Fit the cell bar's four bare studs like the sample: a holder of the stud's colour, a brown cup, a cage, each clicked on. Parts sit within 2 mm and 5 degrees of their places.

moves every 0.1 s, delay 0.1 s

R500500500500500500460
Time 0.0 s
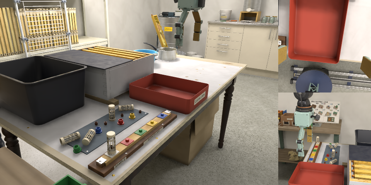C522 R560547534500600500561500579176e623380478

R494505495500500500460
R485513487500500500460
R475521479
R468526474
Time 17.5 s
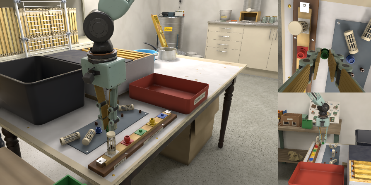C522 R478599428501600506421497561019e554425422

R550506519495500500500
R548507518496500500500
R538507514
R525505509
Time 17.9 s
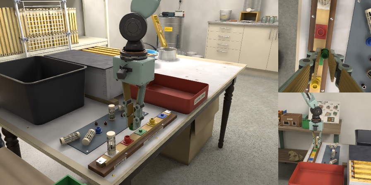C522 R496601435498600500421498561019e560418429

R512502504
hold
hold
R500501500
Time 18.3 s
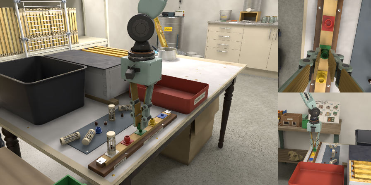C522 R500602437500600500421500561019e561416431

hold
hold
R500503500
R500506501
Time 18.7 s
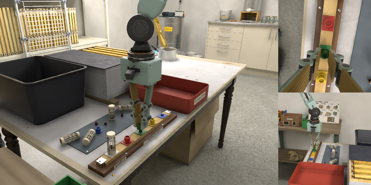C522 R500603437500600500421500561019e561417431

R500507501
R500506500
R500508500500500501500
R500511500
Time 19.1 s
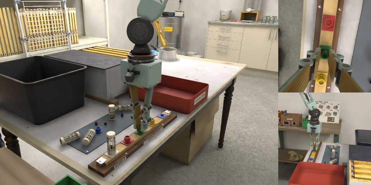C522 R500605437500600500421500561019e560418432

R500514501
R500517501
hold
hold
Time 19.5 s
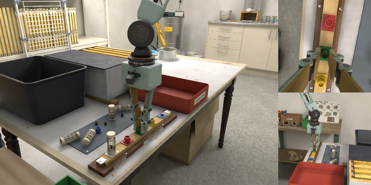C522 R500606437499600499420500560019e559419432

R500506500500501500514
R500501500
R500499500
hold
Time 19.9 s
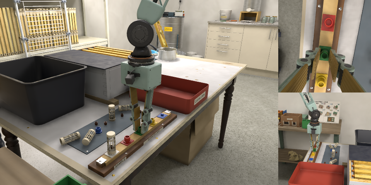C522 R500606437500600499421500561034e559419432

hold
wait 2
R500487500
R497474501
R485473504
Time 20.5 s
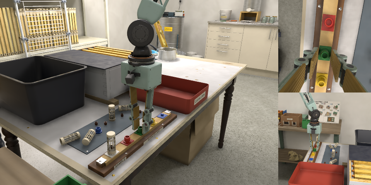C522 R500603437499600499421500561034e562416432

R470484508500500500497
R458498511
R453505512
R451512512501500500500
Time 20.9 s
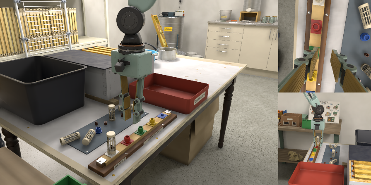C522 R487597440500600499421500561031e558421434

R451513512
R451513511
R453514512
R463512509
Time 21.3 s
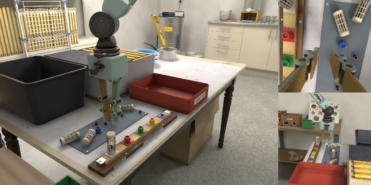C522 R467602445502600500421501561031e548436436

R476508506
R488504503
hold
hold
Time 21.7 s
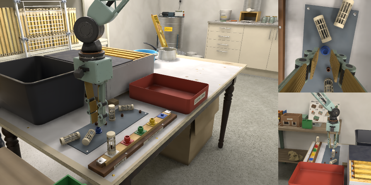C522 R458605447501600500421501561031e545442437

hold
R500509500
R500517499
R500520499
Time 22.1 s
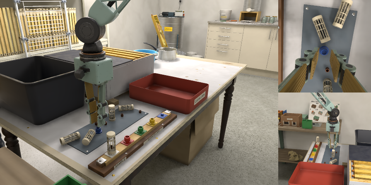C522 R458607447499600500421499561031e544443437

R500514500500500500480
R500507500
R500505500
hold
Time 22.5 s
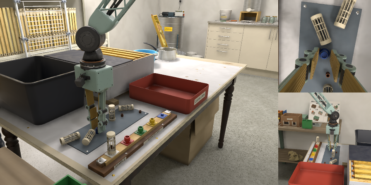C522 R458612447500600500421500561024e543446437

hold
hold
hold
hold
R512494504
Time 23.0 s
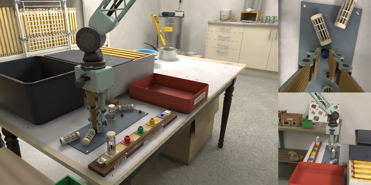C522 R458612447500600500421500561019e543446437

R526488509
R540484514500501501500
R548486516500503499500
R552489517499504498500
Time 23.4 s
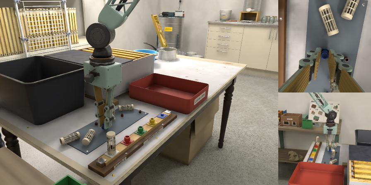C522 R470608451497600501422497562019e551433441

R553489517499505497500
R553491518500505497500
R553492518500505497500
R553493518500505497500
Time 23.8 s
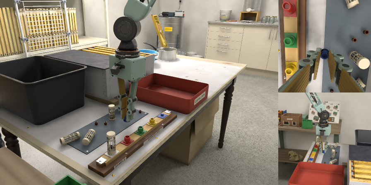C522 R492604458497600500426498567019e560420447

R553493517500505497500
R553495517500504497500
R551497517500503498500
R540500514
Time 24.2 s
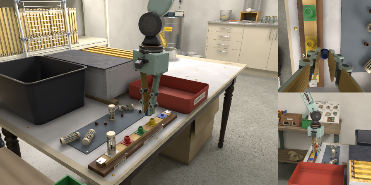C522 R514602466498600500431498572019e569411453

R527502509
R512503504
hold
hold
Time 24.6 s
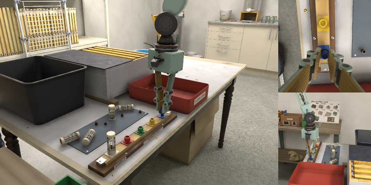C522 R524602469499600500431499573019e571410456

hold
hold
R500500500
R500501500
R500503500
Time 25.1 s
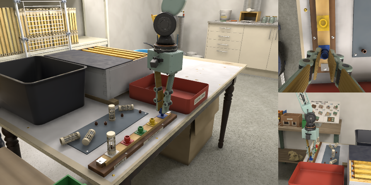C522 R524602469499600500431500572019e571410455

R500506499500500499500
R500506499
R500507500
R500509500
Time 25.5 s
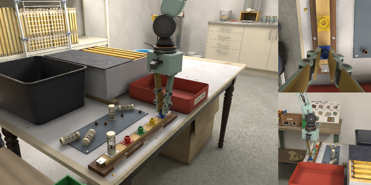C522 R524604469500600500431500572019e569412455

R500513500
R500516500
R500516500
hold
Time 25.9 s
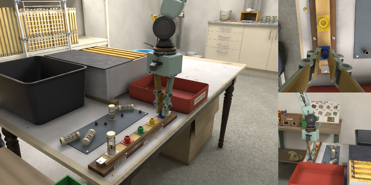C522 R524606469500600500431500572019e568413456

hold
R500506500500500500514
R500500500
R500499500
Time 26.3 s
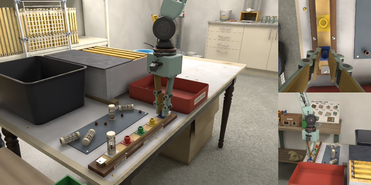C522 R524606469500600500431500573031e568413456

hold
hold
hold
hold
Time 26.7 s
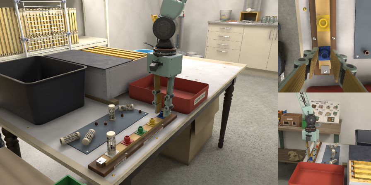C522 R524605469500600500431500572034e569413456

hold
R500488500
R498477502500501500500
R488479511500503500500
R475492521500506500488
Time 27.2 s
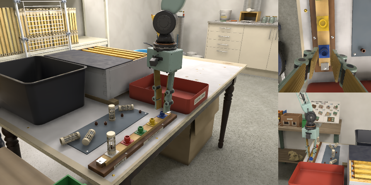C522 R522598470500600500432499574034e572408455

R467505528499509500500
R466509529500511500500
R466513529500510501500
R467514527501509501500
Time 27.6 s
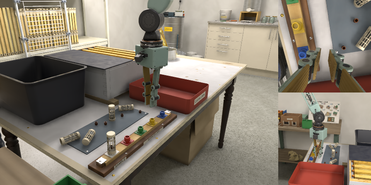C522 R508601482501600499443501582022e567417462

R475511522
R483508515501502502500
R492504507501501502500
hold
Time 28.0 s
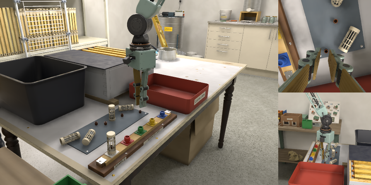C522 R500605489501600499448501585022e563423466

hold
hold
R500509500
R500517500501499501500
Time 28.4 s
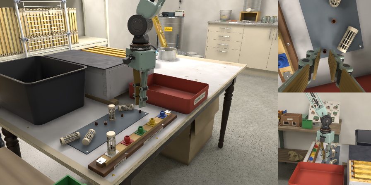C522 R500606488500600500448500585022e563424466

R500520500
R500515499501500500478
R499508500
hold
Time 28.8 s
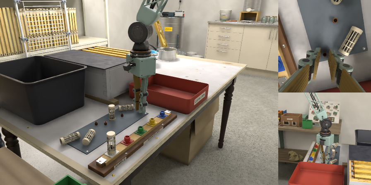C522 R500613488500600501447499585016e560428466

hold
hold
R500501500
hold
hold
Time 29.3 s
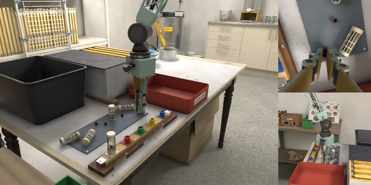C522 R500613488500600501447499585010e560428466

hold
R508489493
R517478486
R528469477
R535471471499500499500
